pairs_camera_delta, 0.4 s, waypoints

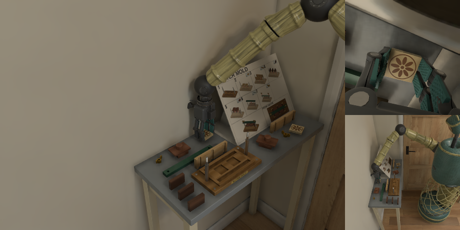R 141 77 1314, 6 84 54, 72 -41 56, 53. Camera 805, -6 -85 -53

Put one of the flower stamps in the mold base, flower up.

position x=+17 y=-18 z=-60 rotation rx=+0.9 ry=+17.7 rz=+10.9 grip=-9
